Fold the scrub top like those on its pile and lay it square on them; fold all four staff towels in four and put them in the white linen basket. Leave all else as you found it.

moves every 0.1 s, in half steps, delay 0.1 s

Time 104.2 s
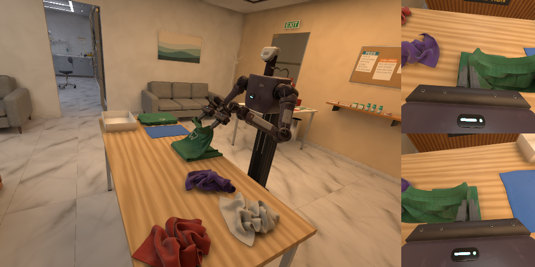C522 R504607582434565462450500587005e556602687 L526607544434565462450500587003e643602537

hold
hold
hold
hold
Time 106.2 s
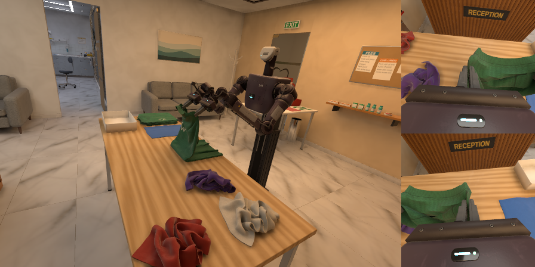C522 R474580565431560460450500587005e548593656 L496580527431560460450500587003e612593544

R451470472496500504500 L451470472496500504500
R451480472496500504500 L451480472499500506500
R451496472497500506500 L453494472497500506500
R453508472497500506500 L453508472497500506500
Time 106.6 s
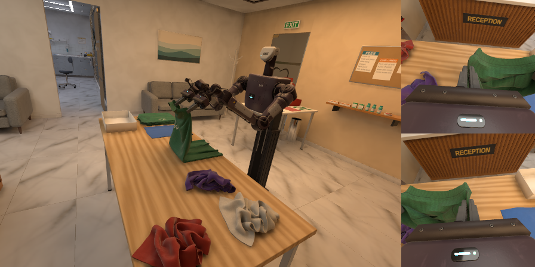C522 R464576559429557459450500586005e544588651 L486576521429557459450500586003e606587543

R456524474497500506500 L455524472497500506500
R458532478497500506500 L460532475497500506500
R475522488 L476522484496500504500
hold
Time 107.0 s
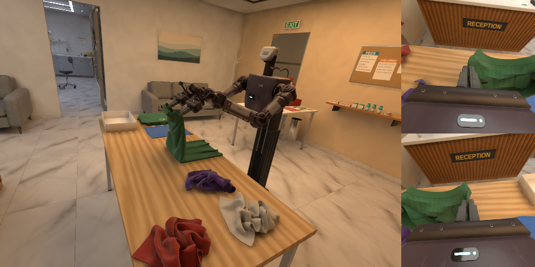C522 R454582553427554458450500586005e541582648 L476582515427553458450500587003e603582542

hold
hold
hold
hold
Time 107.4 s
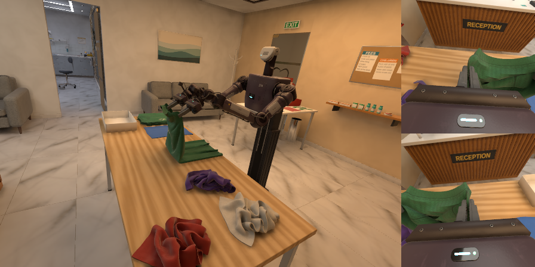C522 R454581553427553457450500586005e541582648 L476582515427553457450500587003e603582542

hold
hold
hold
hold
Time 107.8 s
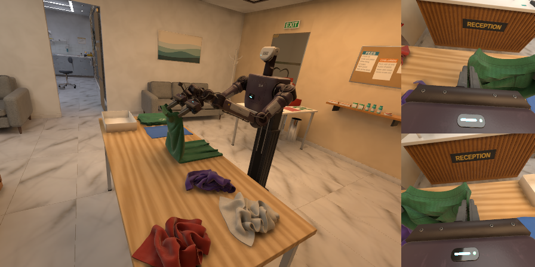C522 R454582553427553457450500586005e541582648 L476582515427553458450500587003e603582542

R502498502
hold
hold
hold
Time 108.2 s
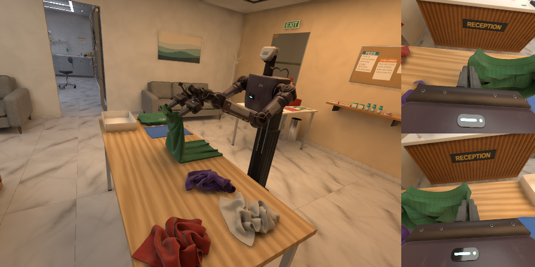C522 R454582553427553457450500586005e541582648 L476582515427553457450500587003e603582542

hold
hold
hold
hold
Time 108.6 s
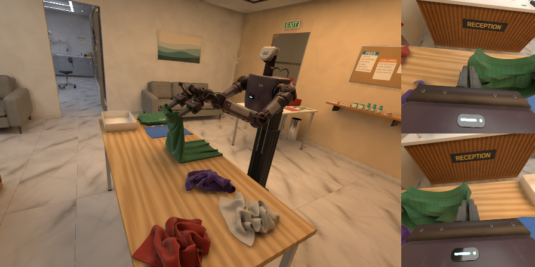C522 R454582553427553457450500586005e541582648 L476582515427553457450500587003e603582542

hold
hold
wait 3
R506500503500500502500 L506500503
R521512512498500504500 L521512512498500504500
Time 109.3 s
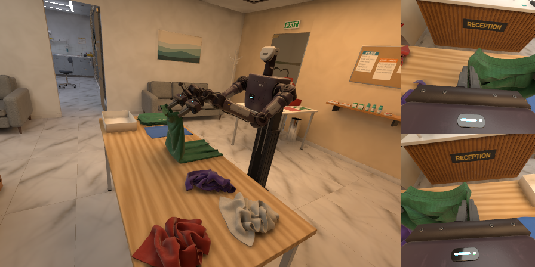C522 R454582553427553457450500586005e541582649 L476582515427553458450500587003e603582542

R538528525497500506500 L538526523497500506500
R547534530495500509500 L547534528495500509500
R547532530495500509500 L547534528495498509500e550528477
R545536528495500509500e507524554 L545536528495498507500
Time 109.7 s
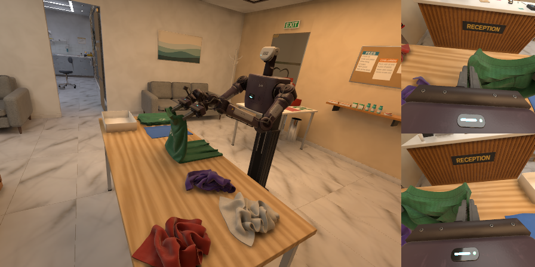C522 R462588558424548456449500586005e543589657 L484588520424548456450500587003e611588540

R543538526495500509500 L544538526495500507500
R543538526497500508500 L544538526495500509500
R545538528497500508500 L544538526495500509500
R545538528495502509500 L546538526495500509500
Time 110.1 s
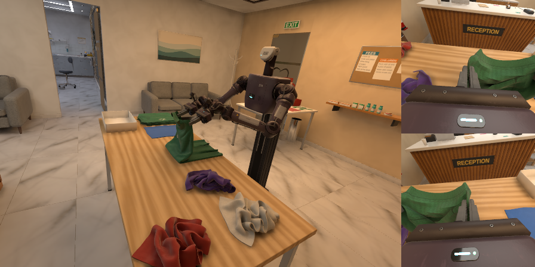C522 R472597564421541454449500586005e546595672 L495597526421541454450500586003e625593534

R544540526493502511500 L546540526493500511500
R544540526493500513500 L544540526493500511500
R544542526495500512500 L544542526493500511500
R544542526495500510500 L544542526493500511500
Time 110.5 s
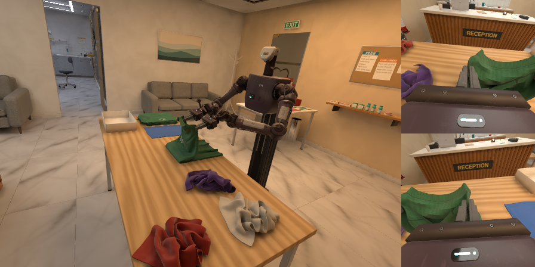C522 R481605569419533452449500586005e547596680 L503605531419534453450500586003e631594530

R546542526493500511500 L544544526493500513500
R544542526493500511500e514508517 L544542526493500513500
R544542526493502513500e515510513 L544542526493498511500
R543542526493502513500 L542542524493498511500
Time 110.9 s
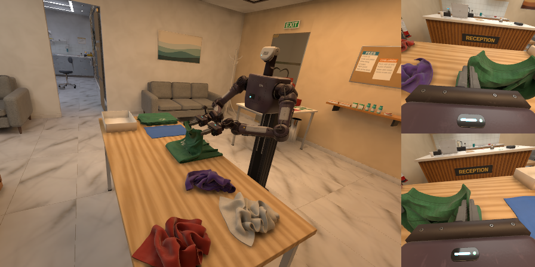C522 R492616575416523451449500586005e551598687 L514616537416523451450500586003e638596531

R542542524493500511500 L542542524493500511500
R540542523493500511500 L540540525493500511500
R540540523493500513500 L540540525493500513500e508516519
R540540523493502513500 L540542525493500513500
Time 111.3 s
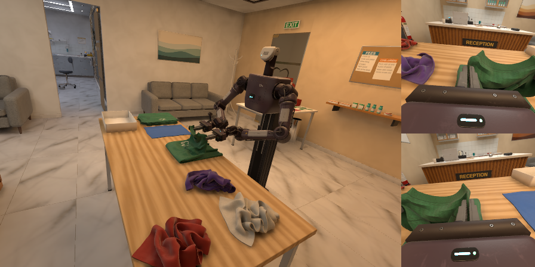C522 R501625580415513450449500586005e556602689 L523625542414513450450500587003e642600535

R538540523493502513500 L538540523491500513500
R538540523493500513500 L538540521493498511500
R538540523493500511500 L536540521493500511500
R538540521493500511500 L536540523493500513500e524530546
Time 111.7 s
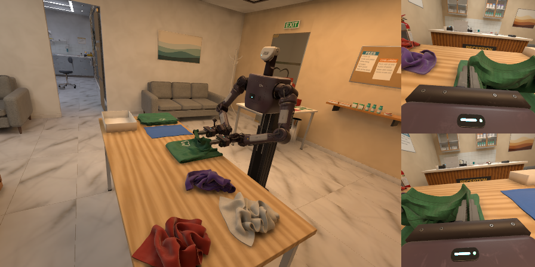C522 R508633585414504449449500586005e561605689 L530633546414504450450500586003e644604539

R536536521493500513500e539522492 L536538521493500513500e533534557
R534534521495500510500e544520494 L536536521493500511500e529528554
R534534521495502509500e546518494 L534532519495500509500e522520548
R532534519495502509500e547518492 L532532519495500507500e520518546
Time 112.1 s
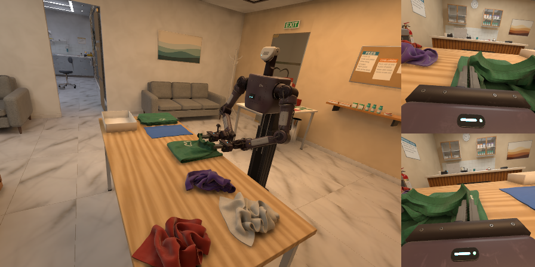C522 R515642589414494449449500586005e570609688 L537642551414494450450500587003e650610549

R530532517497500506500e546516494 L530530517497500506500e516516545
R519518510498500504500e528510498 L519518512498500504500
L507506505
hold
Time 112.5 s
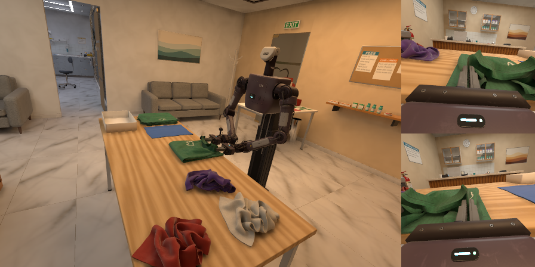C522 R520647592414489450450500586005e578612686 L542647554414490450450500587003e654613558

hold
R502500502 L502498500
hold
hold
R501500506498500502500 L504500500498500502500
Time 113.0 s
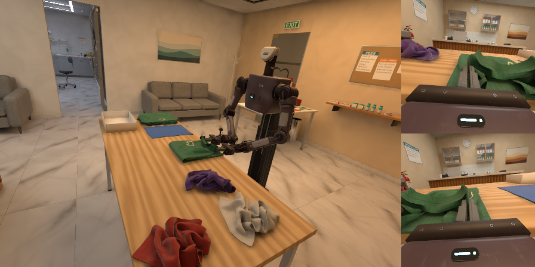C522 R520647592414489450449500586005e578612686 L542647554414490450450500587003e654613557

R499502510496500504500e512502499 L506502497496498504500e502504518
R497504512496500504500e518504498 L506504495497498506500e504504522
R497504512498502504500e516504497 L508504497497500506500
R497504512498502504500e514504497 L508502497496500504500e503504514
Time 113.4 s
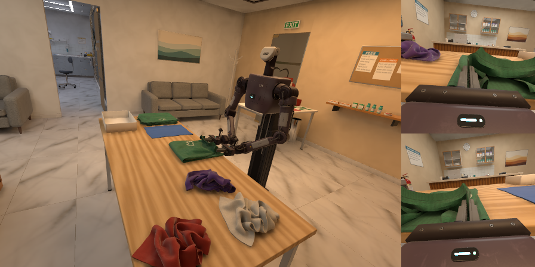C522 R519648594415486450449500586005e581613686 L543648553415486450450500586003e654613560

R499504510498500504500e512502497 L506502495496500504500e505504516
R499502508498500504500e508502497 L504502498
hold
hold
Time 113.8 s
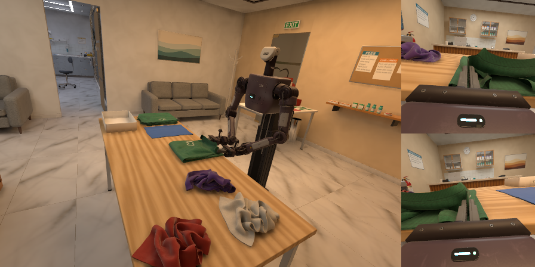C522 R519648595415482450449500586005e583613686 L544648552415482451450500587003e655614563

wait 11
R500500502500500500515 L502498502500500500517
hold
hold
hold
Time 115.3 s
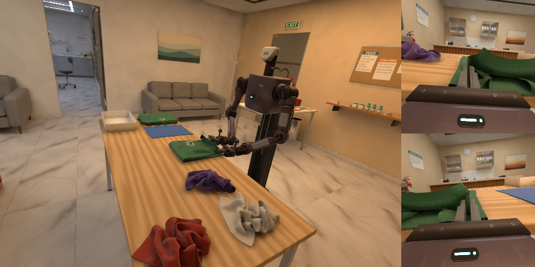C522 R519649595415482450449500586020e583614686 L544648553415482451450500587009e655614563

hold
hold
hold
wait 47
R504498504500500500510e510500503 L504500502500500500510e507500507
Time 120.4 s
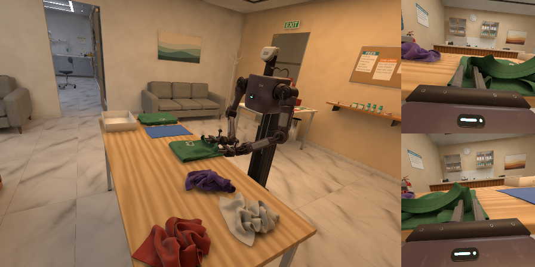C522 R519648595415482450449500586020e583614686 L544648553415483451450500587020e655614563

R509498507e517500509 L510500503e513502511
R515498513e517502513 L519498506e519502510
R520498518e520500518 L527498508e525500510
R526500522e520498520 L531498509
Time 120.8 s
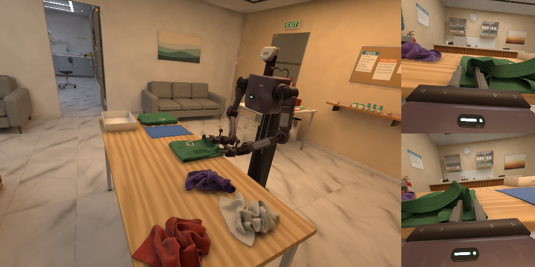C522 R522648598415482450449500586030e587614689 L547648553415483451450500586030e659614565

R528500526e524498522 L535500513
R530498525502500498520e527498528 L537498515502500498520e533498505
R533496527505502491500 L540496517505500491500
R535494527509500485500 L540494517509500485500
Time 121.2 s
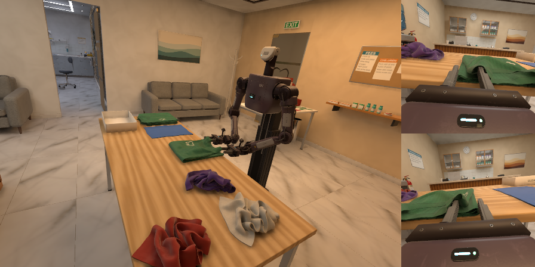C522 R527648602415484450450500586050e591613693 L554648556415485450450500586050e664614565

R539494527512500481500 L542494520510500481500
R536494525510500481500 L540494521510500481500
R524494516505500490500 L525494512507500489500
hold
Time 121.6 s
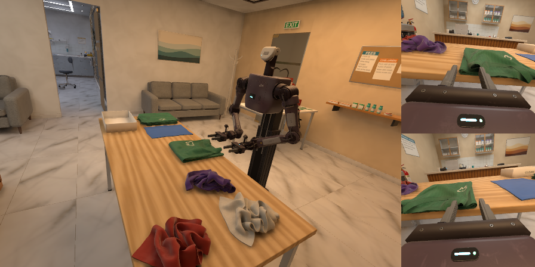C522 R535647608414500450450500586050e593609706 L563647560413500450450500587050e676610561

L500500500
R498500500500500500500
hold
hold
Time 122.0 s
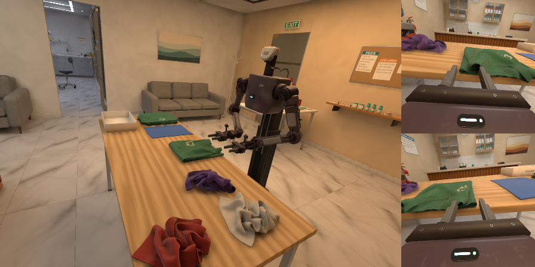C522 R534647608414500450450500586050e593609706 L563647560414500450450500586050e676610561

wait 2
L502498502
hold
R502498500
hold
R502498500500500500540 L502500500500500500540
R504502502508500503540 L504502502508498503540
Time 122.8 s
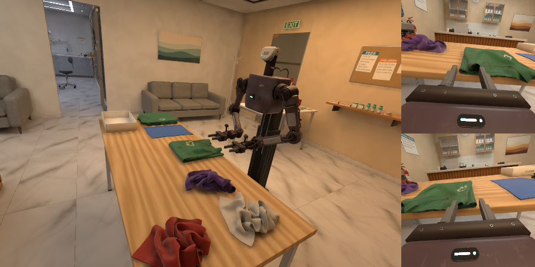C522 R535647608414500450450500586050e593609706 L563647560414500450450500586050e676610561

R509506505523498510540 L509506505521498510540
R511508507531498513540 L511508507531498513540
R511508507533498515540 L509508507533498515540
R508508503533498515540 L507508507533498515531
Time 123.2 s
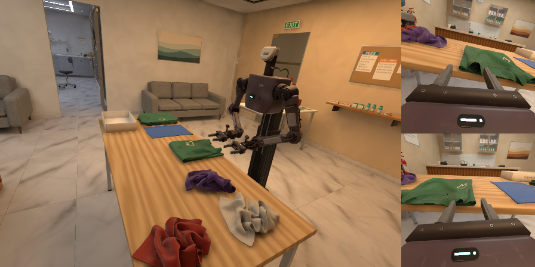C522 R536649609414503449449481584073e592608707 L564649561414503449449481584086e678610564

R508508503533498513530 L507508505533498513500
R506508501533498513500 L505506506533498513500e504500504
R506508501533496513500 L505506506533498513500
R506506501533496515500 L502506504533498515500
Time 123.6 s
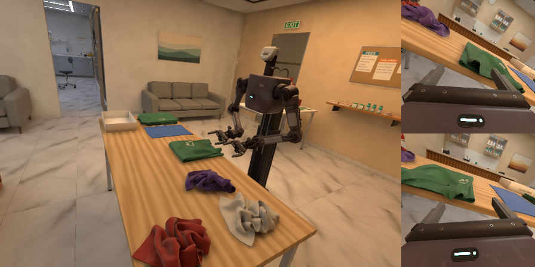C522 R537650609414506449451458577110e591608707 L565650562415506448451458576110e679610565

R504504500531498515500 L502506504533496515500
R504504500531498513500e488500495 L502506504531496513500
R504504498533498513500 L501506506531498513500
R504504498533498513500 L500504504533498513500
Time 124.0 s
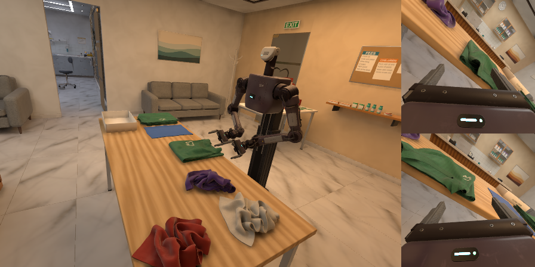C522 R538652609415511449456433560110e588608707 L565652563415511449456433560110e681610567

R504504498533498513500 L500502502533498513500
R504504498531496513500 L500502504531498513500
R502502496529494511500 L498504504531496511500
R499502494529494511500 L494502503531494511500e499502506
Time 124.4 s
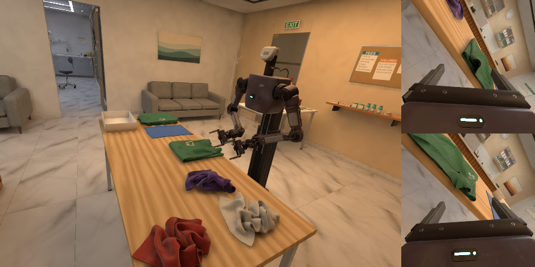C522 R539653609415515450462417540110e587608707 L565653564415515450462417540110e683609569

R499502492531494511500 L492502503529494511500
R499502488531494511500 L490500501529494511500
R497500486529494509500 L488500501529492509500
R495500486529494509500 L488502501529494509500
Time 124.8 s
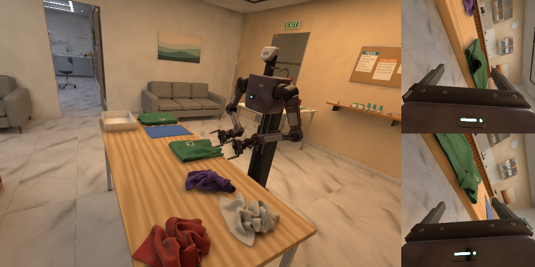C522 R538654606416520450468407517110e585608706 L563653564416519450468407518110e682610571

R493502487529494511500 L488502497531494511500
R491502485529494511500 L486502495531494511500
R489502487531494509500 L483500493529494509500
R481502486523494506500e479500488 L479502490521496506500
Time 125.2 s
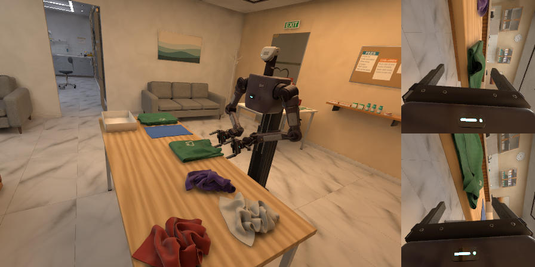C522 R536654603416524451475403494110e583609703 L559654563416524451475403494110e682610573

R472502482508498503500e476500484 L471504485510498503500
R462506477e482504480 L462506477
R453506472 L453504472
R452508474500500500500 L455508472e459512488
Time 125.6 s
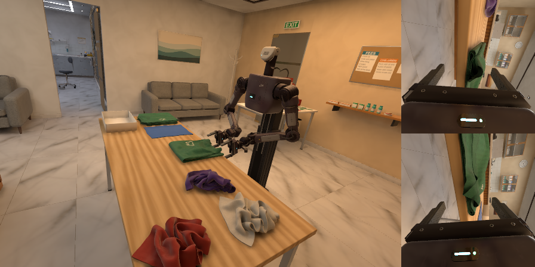C522 R529656599416526451478403487110e579609699 L552655559417526451478403487110e676612573

R460510475 L460510475e461508487
R470522483 L470522483
R483540489 L481542490
R493544495 L491546495
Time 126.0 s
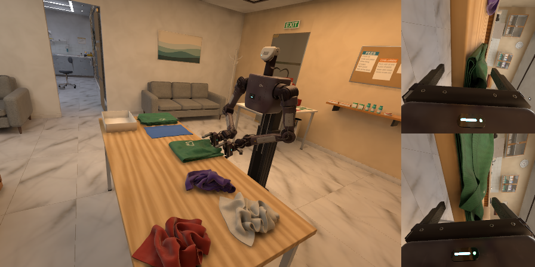C522 R520660594416526451478403487110e577610693 L543660554417526451477403487110e668614572

R498536498 L498536498
R500526500 L502524500
R502516502 L502516502
R504508500 L502510502
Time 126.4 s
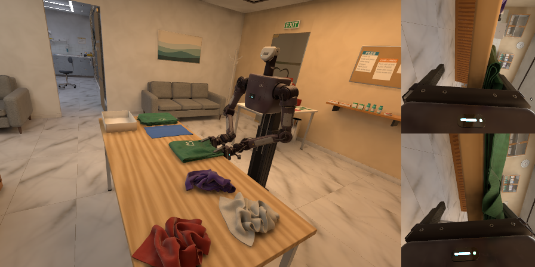C522 R519667593416526451478403487110e578611691 L542667554417526451478403487110e665615573

R502504502
hold
hold
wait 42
R508502503 L508500503
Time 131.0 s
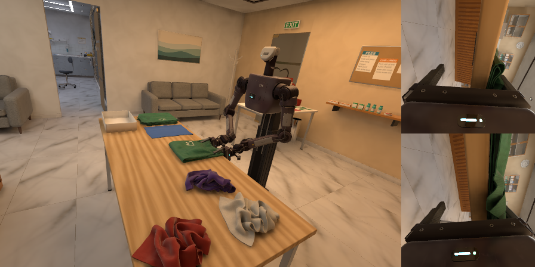C522 R519668593416525451478403487110e579612690 L542668554417526451478403487110e665615574

R513502507 L515500507
R517502511 L517502509
R517502511 L517502511
R517502511 L517502511
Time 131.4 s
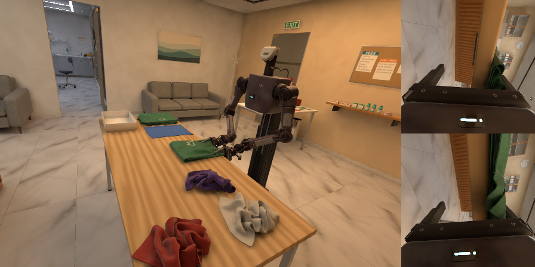C522 R522668595416525451478403487110e580612691 L545668555417526451478403487110e667614574

R515502509 L515502509
R511502507 L510502505
hold
hold
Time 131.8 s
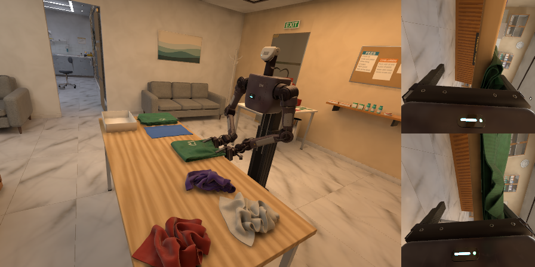C522 R523668596416525451478403487110e580612692 L546668556417526451478403487110e668614574

hold
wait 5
R515502507 L513502507
R525502512 L523502514
R529502515 L530502517e518496498
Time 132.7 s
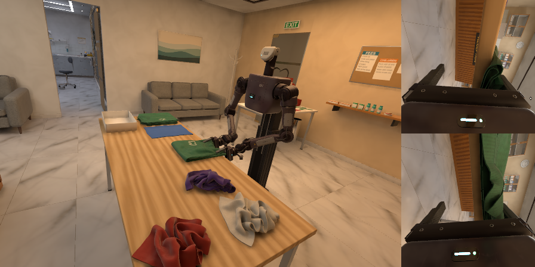C522 R525668597416525451478403487110e581612693 L548668557417526451478403487110e670614575

R528502518 L529502515
R527502516 L527502514
R527502516 L527502514
R527502516 L527502516
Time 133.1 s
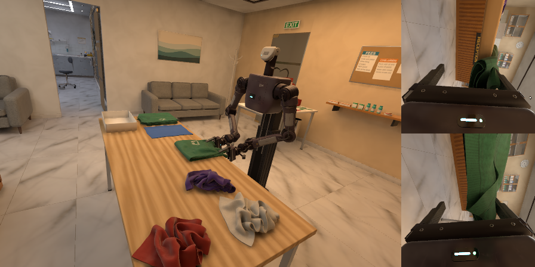C522 R530668599416525451478403487110e583611695 L553668560417526451478403487110e673613575

R526502516 L526502516
R517502511 L517502511
hold
hold
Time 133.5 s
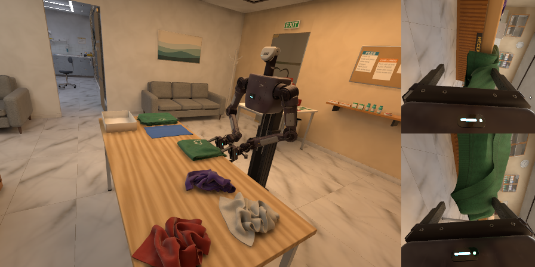C522 R534668602417526451478403487110e585611697 L557668563417526451478403487110e676612576

hold
hold
L502498500
hold
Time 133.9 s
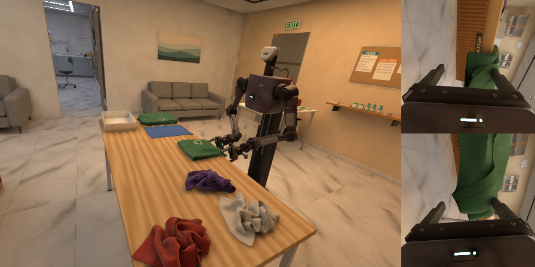C522 R534668602417526451478403487110e585611697 L557668562417526451478403487110e676612576

hold
hold
hold
hold
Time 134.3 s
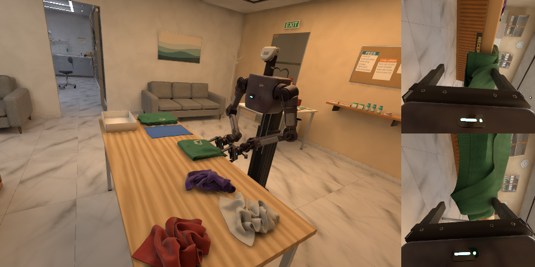C522 R534668602417526451478403487110e585611697 L557668562417526451477403487110e676612576

hold
hold
hold
hold
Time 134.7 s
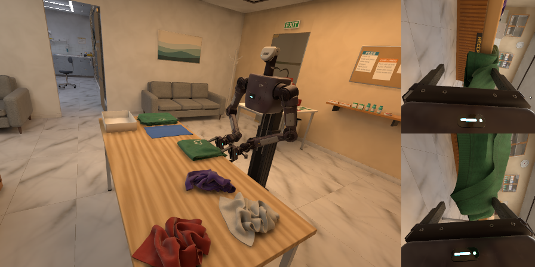C522 R534668602417526451478403487110e585611697 L557668562417526451477403487110e676612576

hold
hold
hold
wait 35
R496486496495500509500 L494486497495500510500
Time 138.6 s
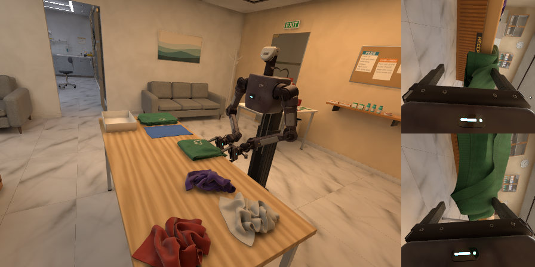C522 R534668602417526451478403487110e585611697 L557668562417526451477403487110e676612576

R487474493490500519500e494504482 L487474493490500519500
R483470489488500521500 L483472491486500521500
R481472490488500521500e508508477 L483474489488500521500
R481478488491500515500e515506483 L481478488491500515500
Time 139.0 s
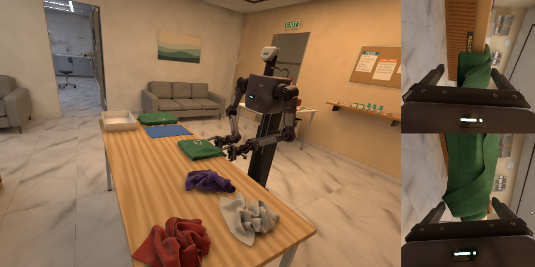C522 R530663600414509450492400495110e585613693 L554663560414509450492400495110e672613577

R479482488495500509500e505504488 L479482486497500508500
R481484488 L481484488498500504500
R483484491498500504500 L483484491498500502500
R492478497 L494480497498500502500
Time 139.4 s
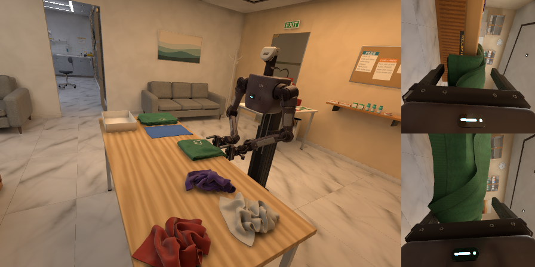C522 R526660597414505449496400498110e586613691 L550660558414504450496400498110e669614576

R502476502 L502476502
R513476509 L513476507
R519476510 L519476510
R521476512 L521476512
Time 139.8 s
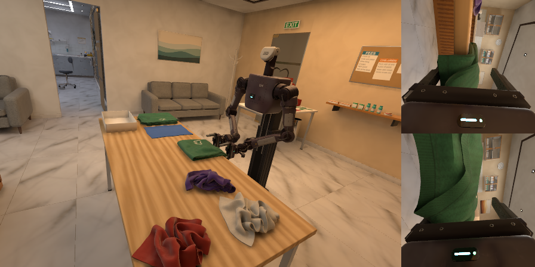C522 R528654598414503450497400498110e585612694 L551654559414504450497400498110e672613575

R521478510 L521478510e519494490
R515478509500500498500e514496519 L515476509e515494487
R509474505e514496521 L509474505500500498500
R506472503502500498500 L506474503502500498500
